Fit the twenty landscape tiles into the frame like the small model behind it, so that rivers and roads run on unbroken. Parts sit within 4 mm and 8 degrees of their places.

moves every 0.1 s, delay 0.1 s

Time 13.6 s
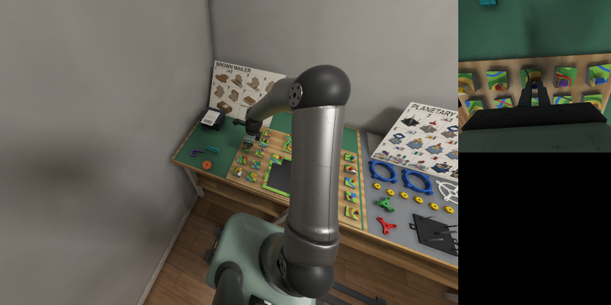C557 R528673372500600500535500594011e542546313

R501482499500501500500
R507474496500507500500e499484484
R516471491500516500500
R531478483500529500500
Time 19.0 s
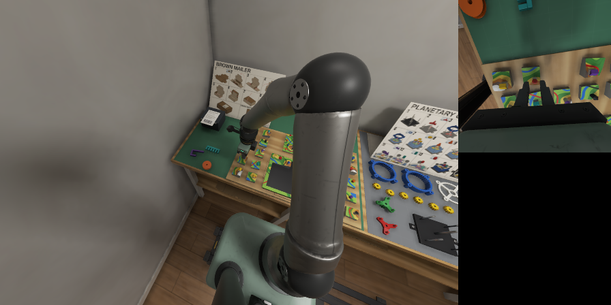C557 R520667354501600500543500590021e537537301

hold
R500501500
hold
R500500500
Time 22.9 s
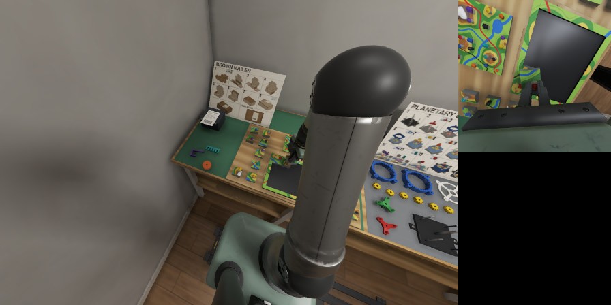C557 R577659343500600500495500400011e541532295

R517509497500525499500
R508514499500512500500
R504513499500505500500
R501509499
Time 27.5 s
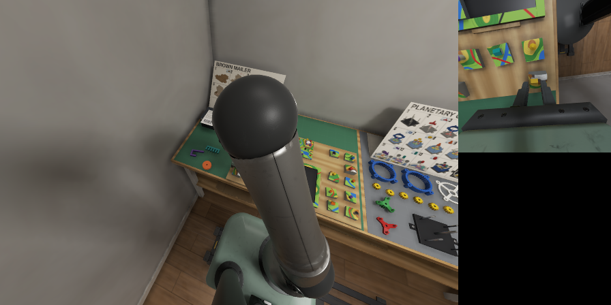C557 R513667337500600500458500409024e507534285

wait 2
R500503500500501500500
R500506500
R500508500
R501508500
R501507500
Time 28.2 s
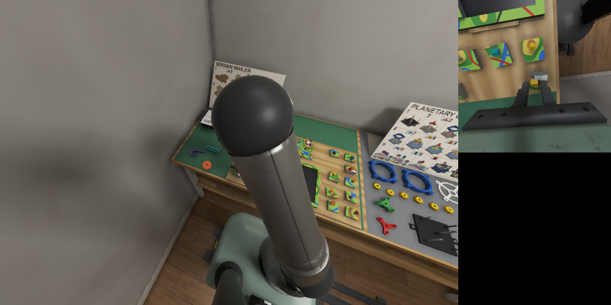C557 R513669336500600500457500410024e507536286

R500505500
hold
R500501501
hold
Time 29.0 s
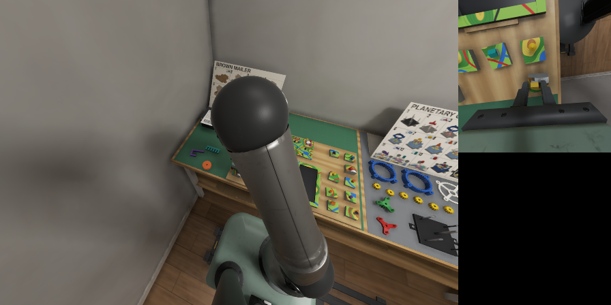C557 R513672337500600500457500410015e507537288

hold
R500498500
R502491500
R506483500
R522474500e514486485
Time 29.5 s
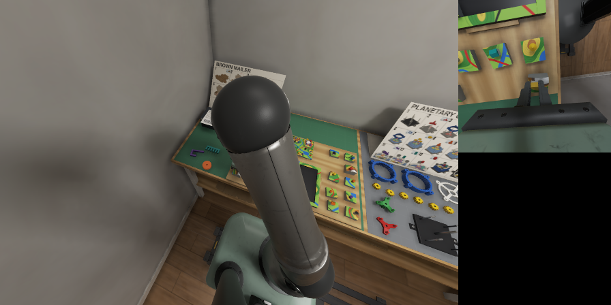C557 R514670337500600500457500410015e507536287

R540470502500499500500e523484486
R554476502
R561486502499499500500
R563494503499498500500
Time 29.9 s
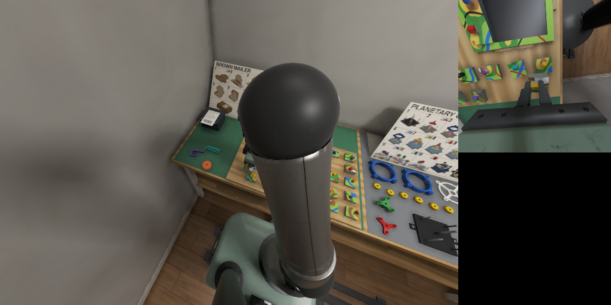C557 R530659337500600500458500409015e517529282

R564498503
R563500503500499499500
R563500502
R563500502500499500500
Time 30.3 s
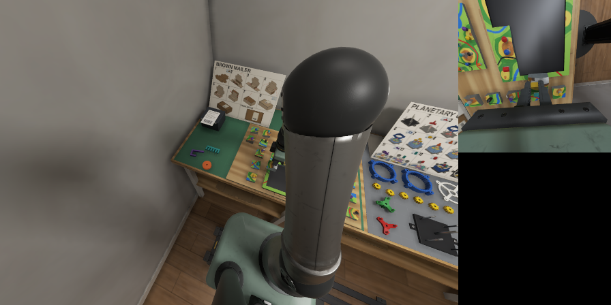C557 R558657338500600500460499408015e529529288

R563500503500498500500
R561502503
R556504502
R543512501501499499500
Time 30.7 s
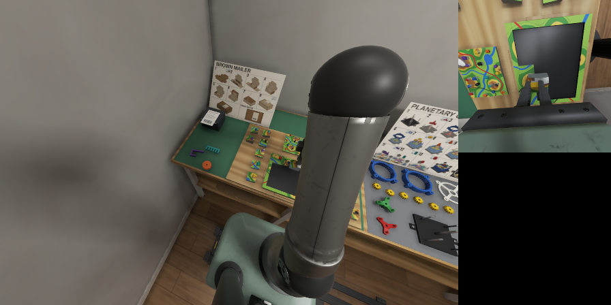C557 R585657339499600499462499408015e542532296

R527520501
R512518501
R503511501500500500500
R500505500
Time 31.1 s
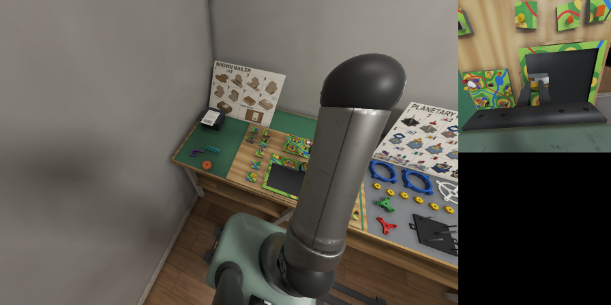C557 R599664339500600500463500407015e550538303

hold
hold
R499500500
hold
hold
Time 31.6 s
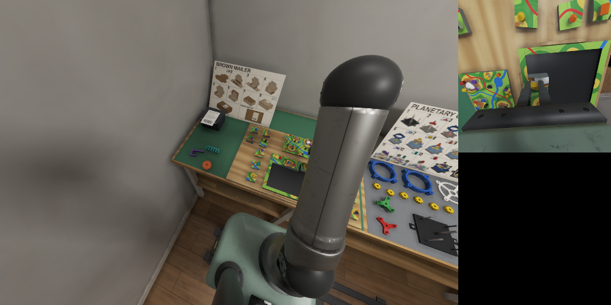C557 R599666340500600500463500407015e551539304

hold
R500502500500501500500
R500503501
R500505500500501500500
R500508500
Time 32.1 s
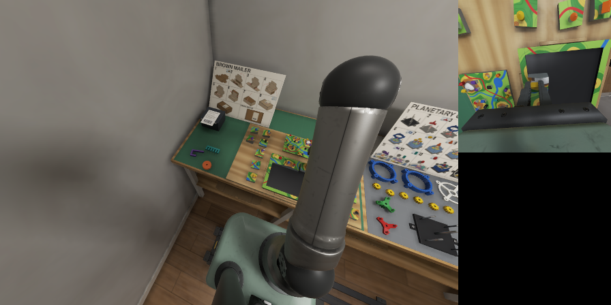C557 R598666340500600500462500408015e551539305

R499509502
R499508504
R499506503
R499504501
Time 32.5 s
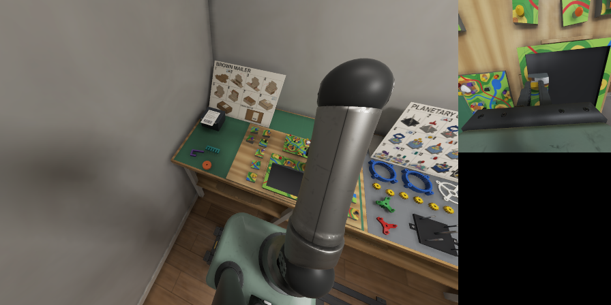C557 R598670341500600500461500408015e552541307

hold
hold
R499500500500500500510
R499500500500500500507
hold
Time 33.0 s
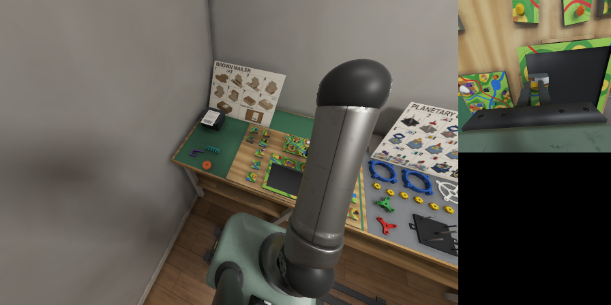C557 R598671341500600500462500408024e552542308

hold
R501499500
R500493500
R501488500
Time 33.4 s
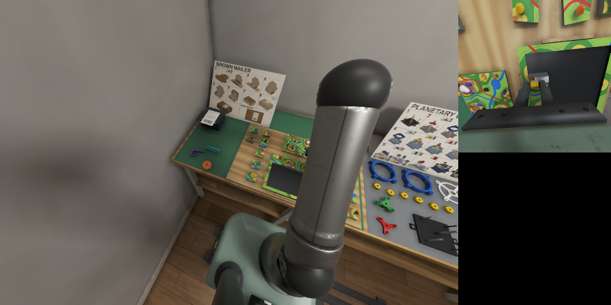C557 R598670341500600500462500408022e552541307

R504489500500497500500e497496496
R511492500500491500500
R529496499500475500500
R548499499500460500500
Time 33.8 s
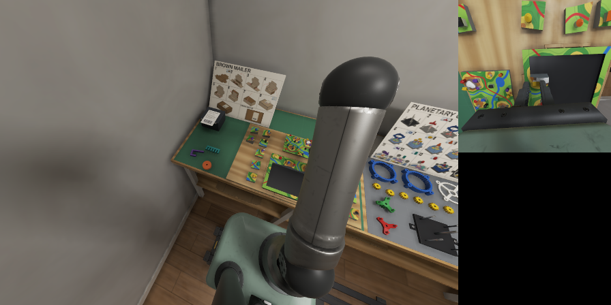C557 R602666341500600500472500404022e552540306

R559500498500452500500
R562500498500448500500
R563500498500447500500
R562500498500448500500
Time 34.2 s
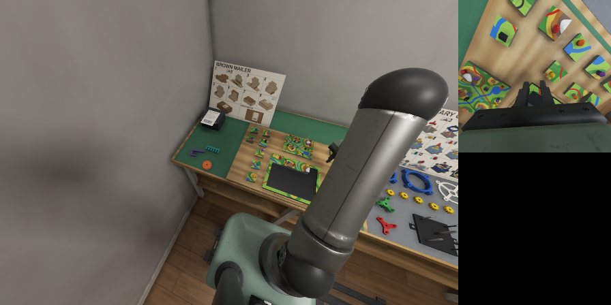C557 R628666340500600500545500411022e571543304

R555499498500453500500
R547500498500460500500
R531500499500473499500
R516500499500486499500
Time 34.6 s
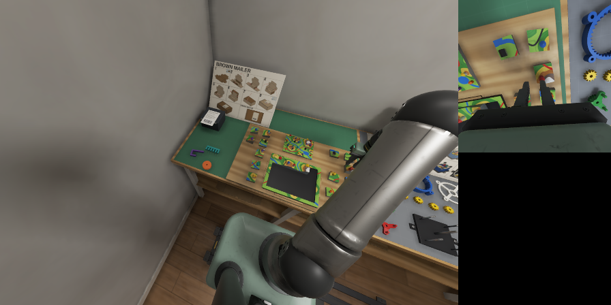C557 R650666339500600499590500457022e591550300

R505500500
R502501500500499500500
R500501501
R499501501
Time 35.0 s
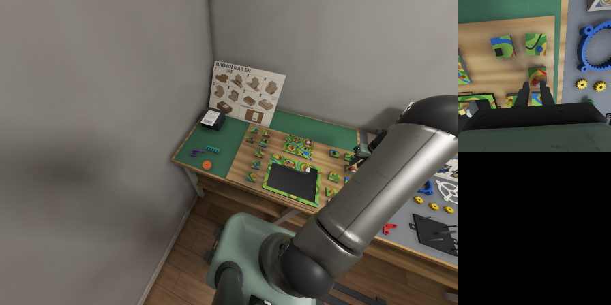C557 R653666339500600500593500464022e594552299

R499501500
hold
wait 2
R500504500
R500507499
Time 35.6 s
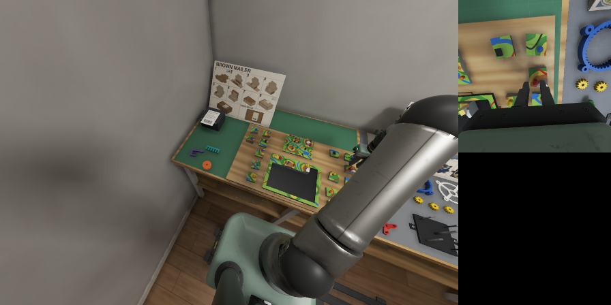C557 R653666339500600500593500464022e594552299

R501510499
R501511499
R500509500
R500506500
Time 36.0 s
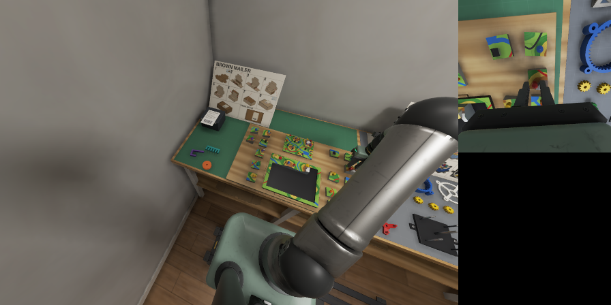C557 R653670339500600500593500464022e595554300

R500503500
hold
hold
R500500500500500500478
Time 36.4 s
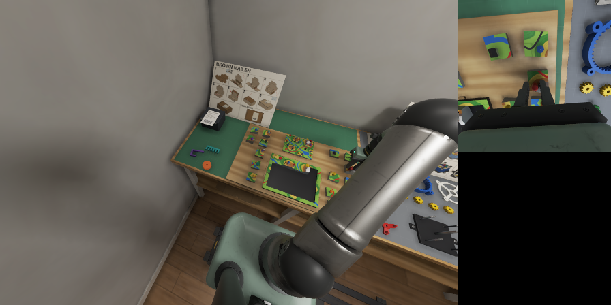C557 R653672339500600500593500464022e596555300

hold
hold
hold
R500499500
R497491500500503500500e492494500
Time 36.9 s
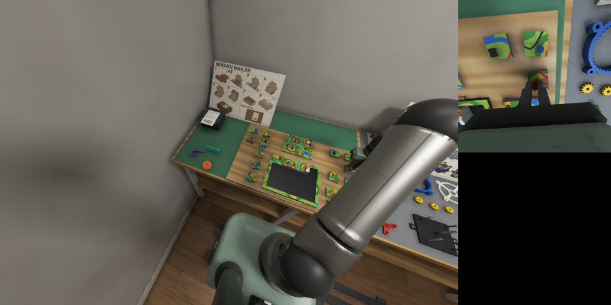C557 R653672339500600500593500464011e596555300

R490482499500509500500e485487499
R474474499500524500500e471477499
R459471498500540500500
R450477498500548500500
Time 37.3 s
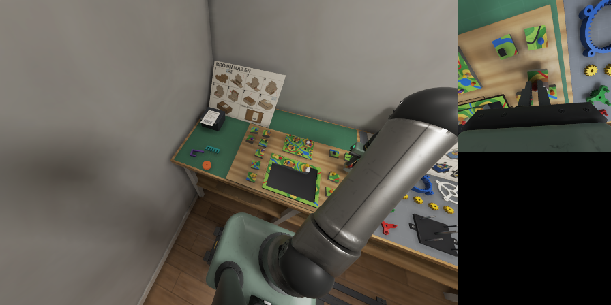C557 R645663338500600500580500440011e588549300

R448487497500551500500
R447495497500552501500
R447498497500551501500
R453499498499547500500
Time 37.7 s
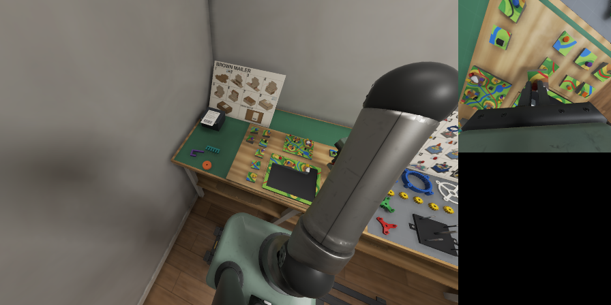C557 R622658337500600500515500401011e569539300

R460500498499540500500
R474504499500526500500
R487507499500514500500
R495508499500506501500
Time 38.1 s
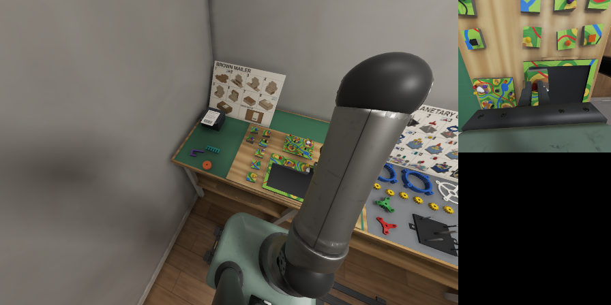C557 R607659337501600500466500406011e555536300

R498507500
R500505500
R501503501
hold
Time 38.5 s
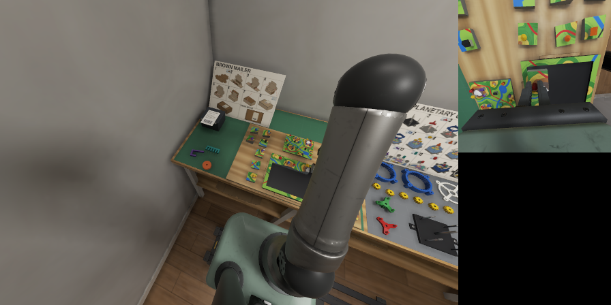C557 R606662336500600500463500407011e555537301

R500501500
hold
hold
hold
R500502501
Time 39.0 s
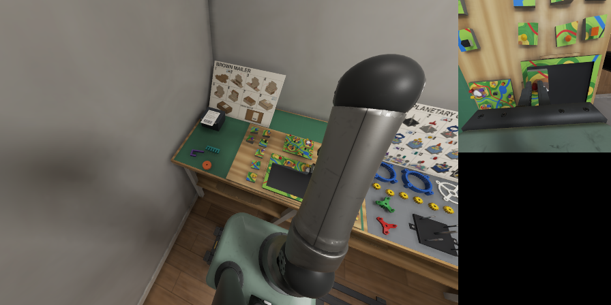C557 R606662336500600500463500407011e555537302

R500505501500501500500
R500508501
R500510500
R500510500
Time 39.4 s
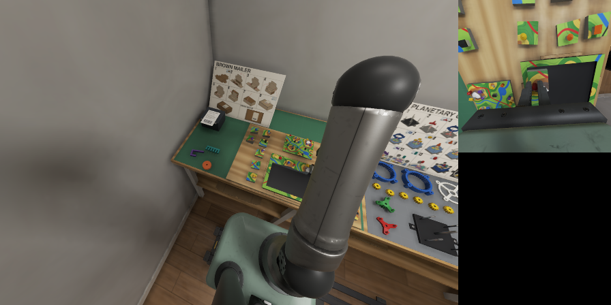C557 R606665337500600500462500408011e556538303

R499510500
R499508501
R499506501
R500505502
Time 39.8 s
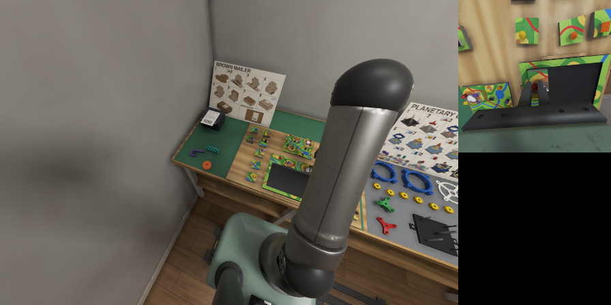C557 R606669337500600500462500408011e557540305

R500505502
R500505502
R500503501
hold
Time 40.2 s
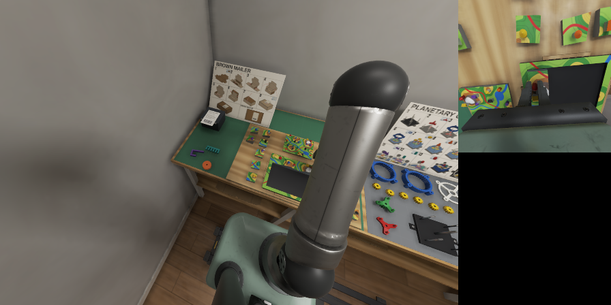C557 R606671338500600500462500408011e558542307

R500500500
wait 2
R500501500500500500512
hold
R500500500
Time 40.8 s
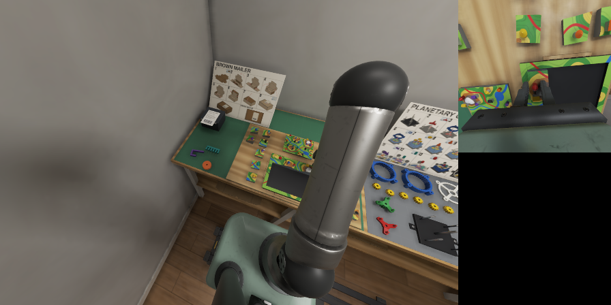C557 R606671338500600500462500408023e558542307

hold
R500496500
R500489500
R500485498
R501488494
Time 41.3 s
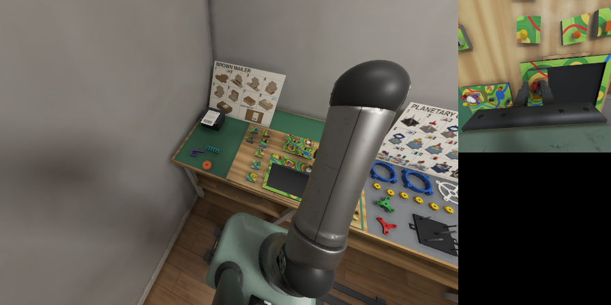C557 R606669338500600500462500408023e557541306

R505492480
R509497459500498500500e507488482
R512499444500497500500
R514499438500497500500
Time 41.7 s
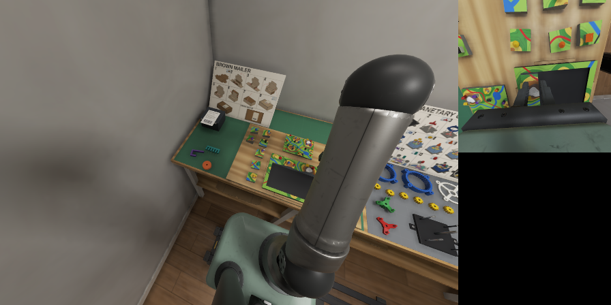C557 R608665328500600500463500407023e558536300

R514499440500498500500
R512500445500498500500
R508503459499498500500
R505508476
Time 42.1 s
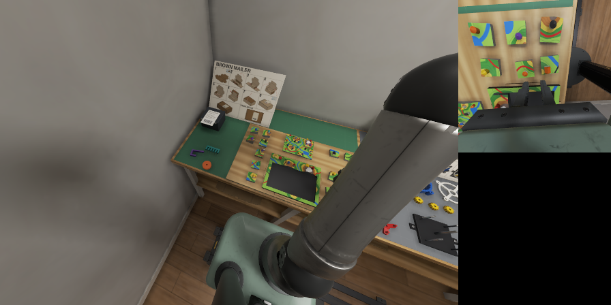C557 R614665302500600501467501406023e566530288

R502511490
R501510497
R500506500
R500503501
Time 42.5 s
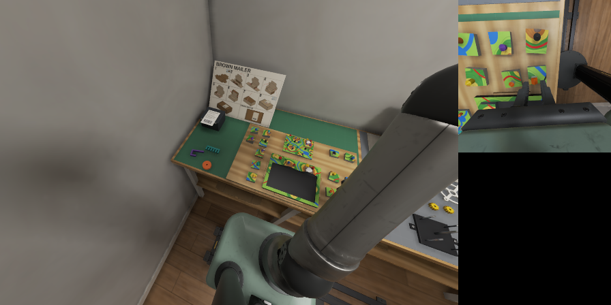C557 R615669295500600500468500405023e571531287

hold
hold
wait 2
R500503500
R500507500500499500500
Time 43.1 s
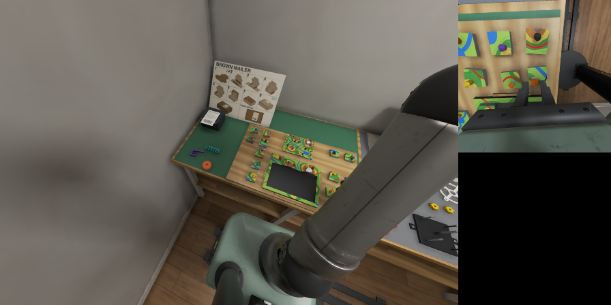C557 R615669296500600500467500405023e571532288

R500509500
R500509500
R500508500
R501506500
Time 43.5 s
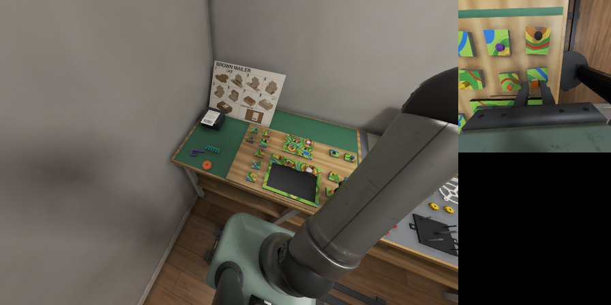C557 R615673296500600500468500405023e574534289

hold
R500501500
hold
hold
R500500500500500500476
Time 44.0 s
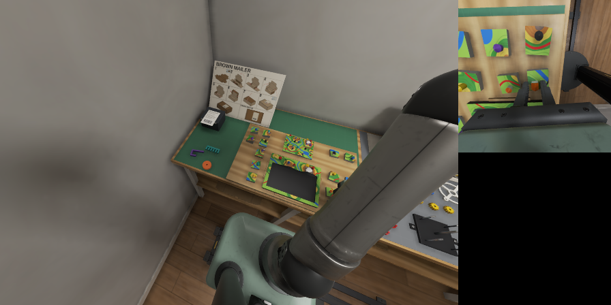C557 R615675296500600500468500405023e576535290

hold
hold
hold
R499498500500499500500
R496491503500497500500
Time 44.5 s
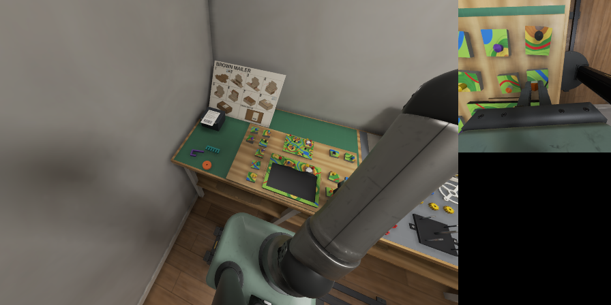C557 R615675296500600500468500405013e576535290

R490483507500493500500
R476475519500482500500
R461471531500470500500
R451478537500463500500
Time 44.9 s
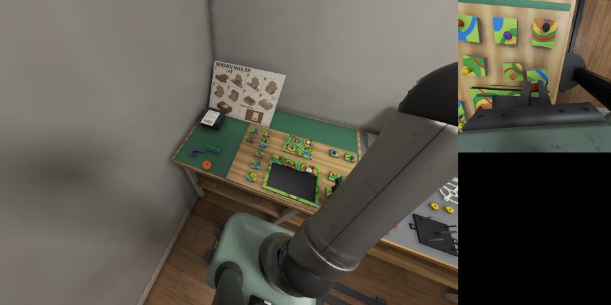C557 R610668300500600500482500402013e567530287

R449488539500461500500
R449495540500461500500
R448498541500461501500
R447500540500461501500
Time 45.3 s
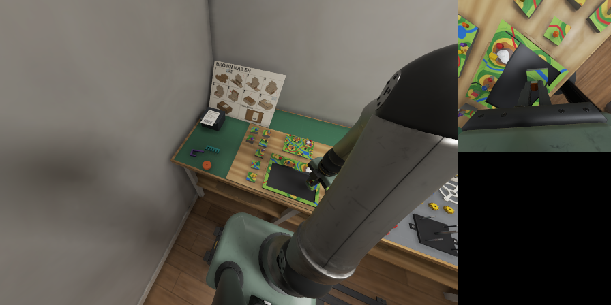C557 R588661317501600500540499408013e553526283

R448500539500461500500
R453500536500464500500
R461502531500470501500
R475510520501481501500
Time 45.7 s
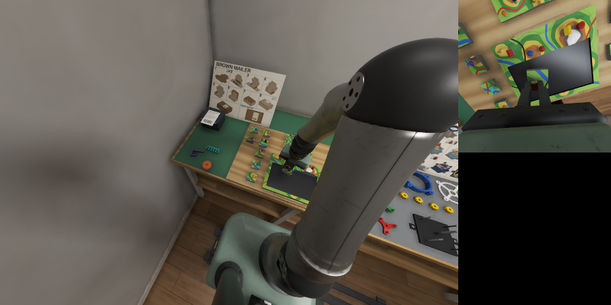C557 R566661334501600499584499446013e546527287

R487516510501490501500
R496515504
R500510501
R500505500
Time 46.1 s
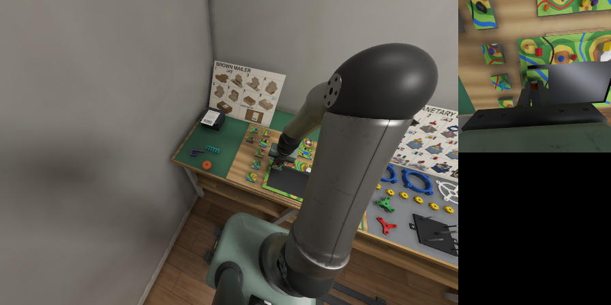C557 R558666340500600500593500463013e545531293

R500503500
hold
hold
hold
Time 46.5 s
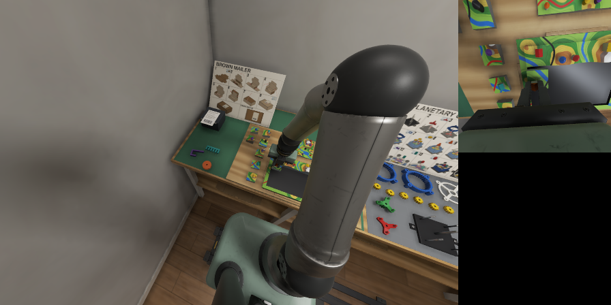C557 R558668340500600500593500463013e545532295

R501501499
R501503499500499499500
R501507499
R500509499
R500509502
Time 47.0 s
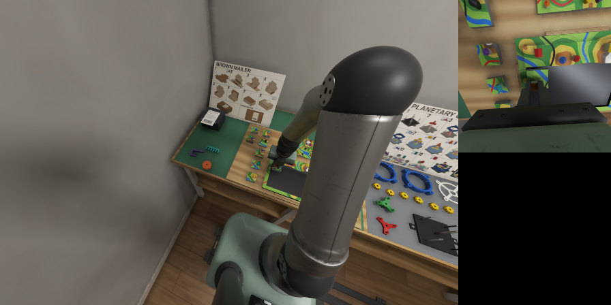C557 R559670339501600500593499464013e545532296

R499508503
R498507503
R499504502
hold
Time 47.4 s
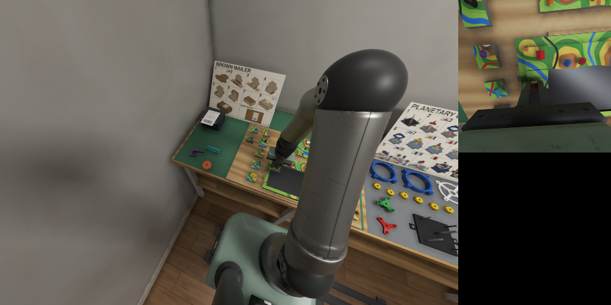C557 R558673341500600500593500464013e546535299

hold
R500500500
hold
R500500500500500500510
R500500500500500500508
hold
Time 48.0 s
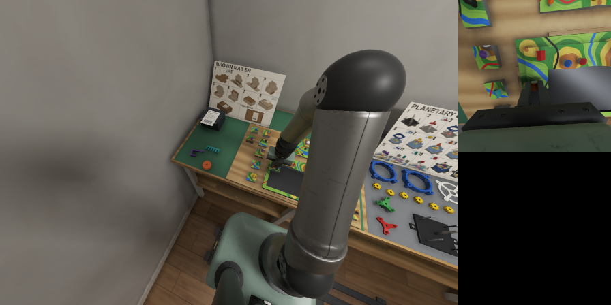C557 R558673341500600500593500463018e546535300

hold
R500499500
R500492500
R500484503
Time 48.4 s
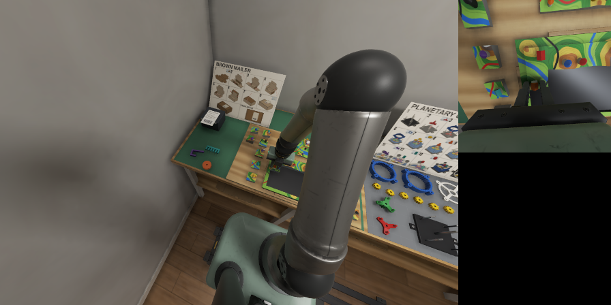C557 R558673341500600500593500463021e545535300

R498482515
R495486531
R493492549e490513519
R491497560e490522529
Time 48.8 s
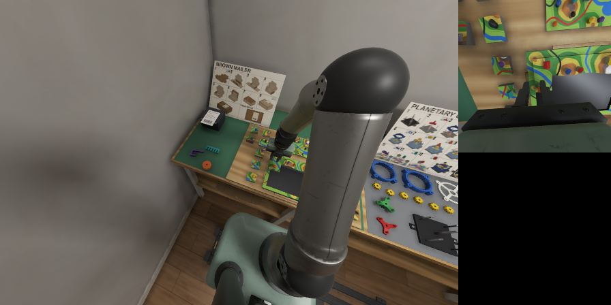C557 R557666350500600500593500463021e544534298

R490500564e492526532
R491501559e494527530
R493502544e496522522
R496503528e498516515
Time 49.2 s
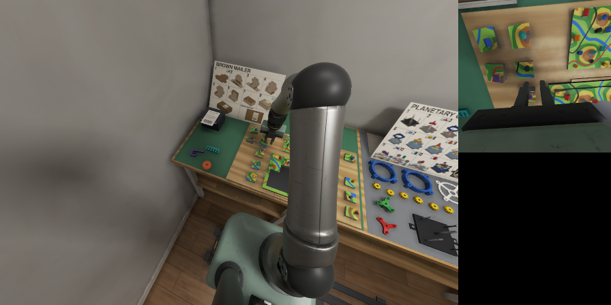C557 R553666377501600499593499463021e540544311

R498504513501499501500e500509508
R500504504e500504504
R501503500e500501502
R500502500e501500501
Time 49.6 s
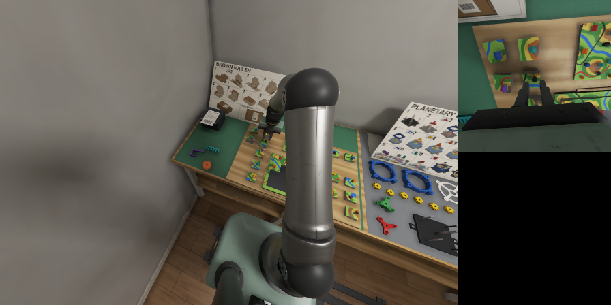C557 R552668382500600500593500464021e539549315

Re501501500
hold
hold
hold
hold
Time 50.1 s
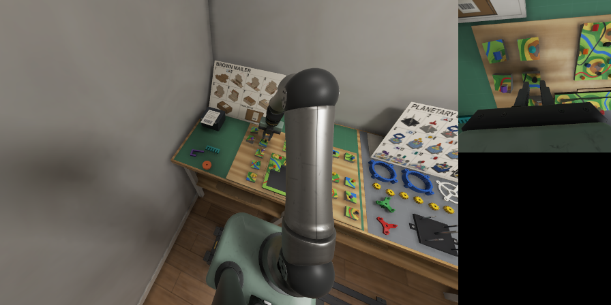C557 R552668382500600500593500464021e540549315

R500504500
R500508500
R500510500
R500511500
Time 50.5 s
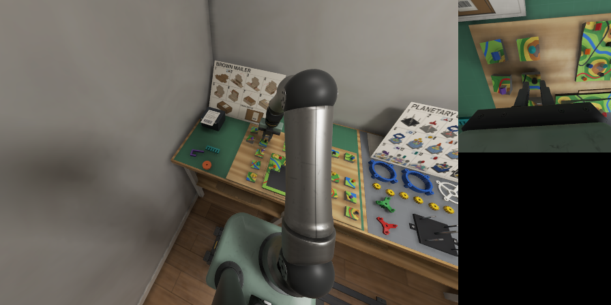C557 R552670382500600500593500464021e540550316

R500510499
R500507500
R500503500
hold
